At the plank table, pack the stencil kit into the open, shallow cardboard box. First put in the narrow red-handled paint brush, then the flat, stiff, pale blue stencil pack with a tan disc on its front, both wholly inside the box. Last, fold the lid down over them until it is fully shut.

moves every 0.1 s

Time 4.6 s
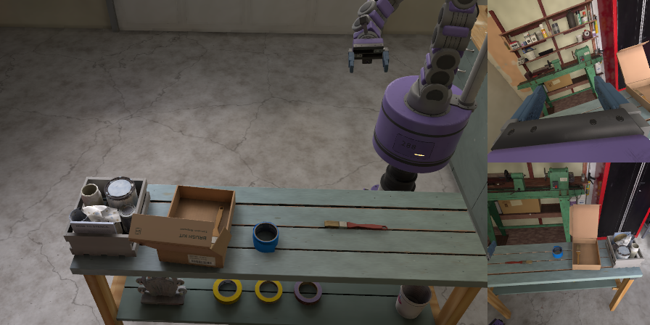C545 R599694551485507401402513516094e648653637

R501499500
B501496504
B502486516
B505472531
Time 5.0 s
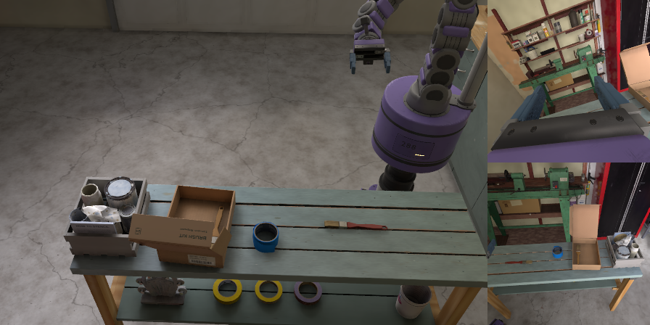C545 R600694548488507401402513512094e645653637

B508458545
B510448556
R491501503 B512443563
B512442565
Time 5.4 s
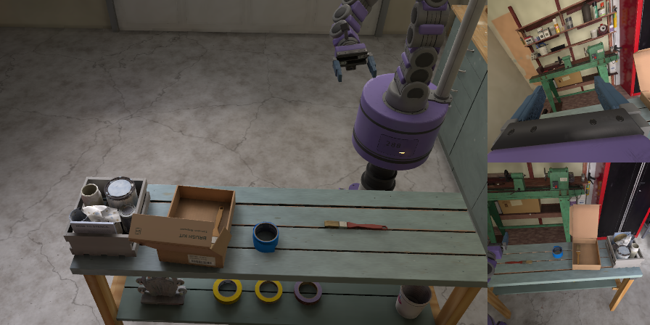C545 R586694539506507400401514495094e619653634

B512445563
B511450557
B509458548
B506470534
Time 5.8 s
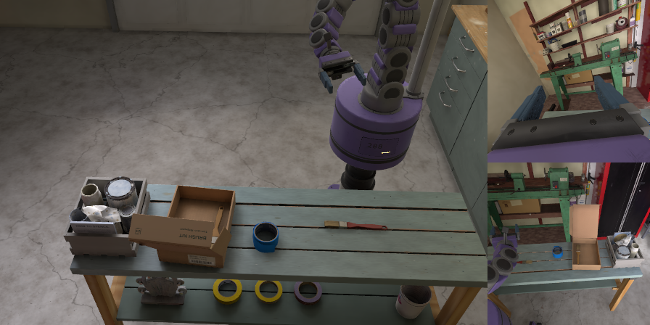C545 R578695528522507403403514479094e597653627

B503483519
B502493507
B502492500
B504483499
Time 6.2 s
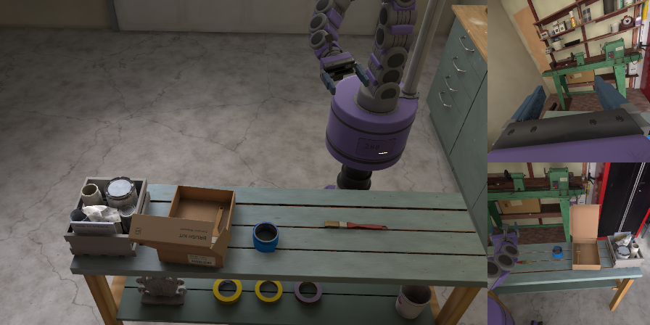C545 R581694525524507403403513477094e593652625

B507472499
B510463500
B512455500
B514449500
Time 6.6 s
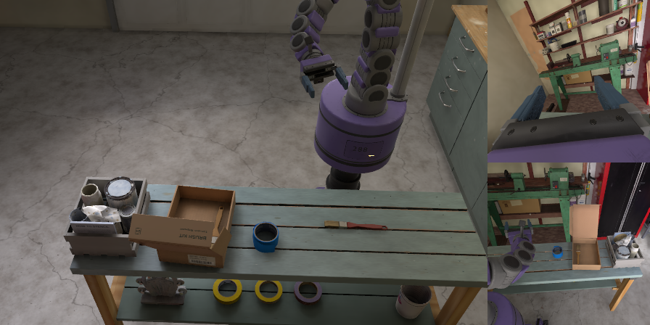C545 R561694521524507403404513477094e574653621

B515445500
B517441500
B518438500
B518436500
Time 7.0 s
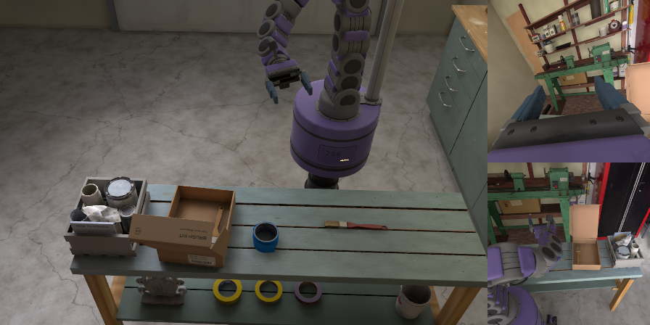C545 R534694515524507403404514477094e549653614

B518435499
B518436499
B517439500
B515444500
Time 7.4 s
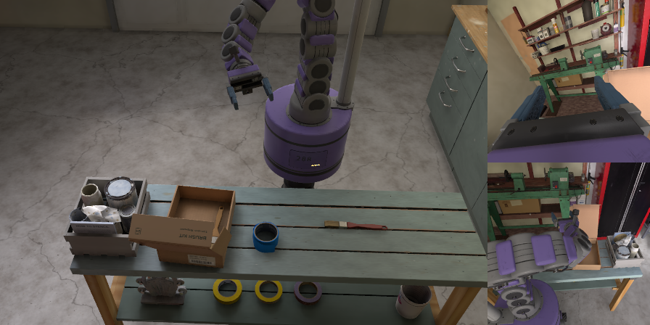C545 R505694508524507403404514477094e521653608

B514450500
B512456500
B510463500
B508472500
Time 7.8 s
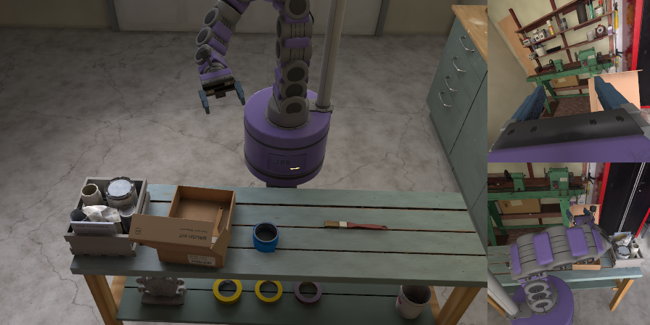C545 R486694504524507403404514477094e502653603

B506480500
B503491500
hold
hold
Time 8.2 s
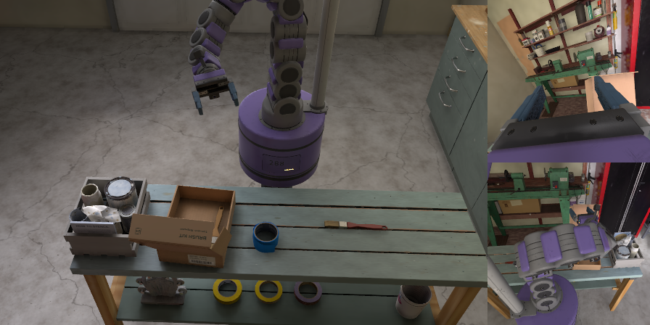C545 R484694503524507403404513477094e497653602

hold
hold
hold
hold
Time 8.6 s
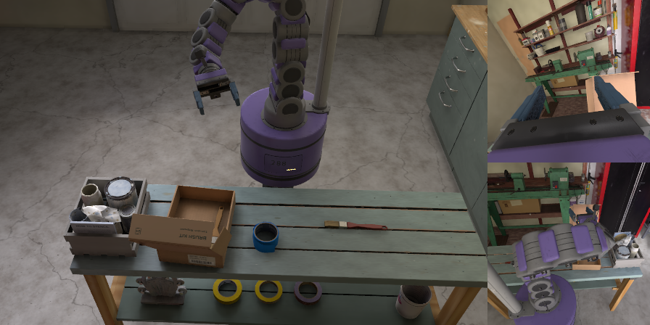C545 R484694503524507403404513477094e496653602

hold
hold
hold
R510505490501497500491
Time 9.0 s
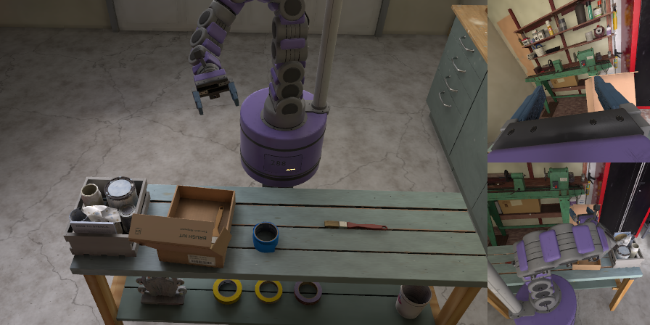C545 R484694502524507403404513477094e496653602

R520511479503493500477
R529517470504490501500
R534521467505489501479
R537524467506488501500
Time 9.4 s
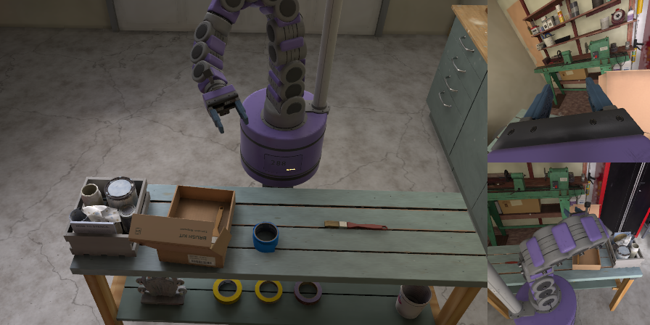C545 R494701491537513408408514465063e490655590

R539525469505488501491
R542526471505488502500
R543527474505489503500
R543529478505489503500e498510458
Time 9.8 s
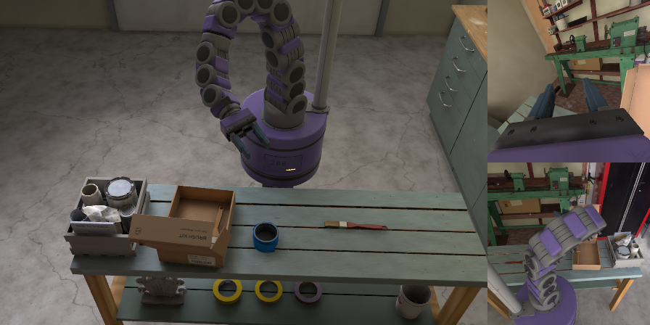C545 R514715476554521419416515448054e485659572

R544530482504489503500e501511458
R545531485504489504500
R545531489503489504500
R546532493503489505500
